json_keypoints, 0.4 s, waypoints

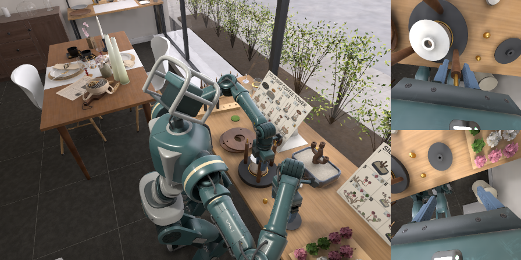R 268 -370 216, 0 0 -100, -12 -99 0, 97. L 352 -120 143, 0 0 -100, -12 -99 0, 34. Base. Camera -167 -745 1053, 25 71 -66, 92 -38 -7
{"right": {"points": [267.9, -369.4, 335.8, 275.6, -311.6, 215.8, 261.2, -427.5, 215.9]}, "left": {"points": [352.4, -119.5, 263.4, 348.6, -146.5, 143.5, 355.1, -93.0, 143.4]}, "base": [0.0, 0.0, 0.000]}

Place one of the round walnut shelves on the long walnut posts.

{"right": {"points": [267.7, -369.4, 335.9, 275.4, -311.6, 215.8, 261.0, -427.5, 215.9]}, "left": {"points": [352.3, -118.9, 315.7, 348.5, -145.9, 195.7, 355.0, -92.3, 195.6]}, "base": [-0.1, -0.1, 0.000]}
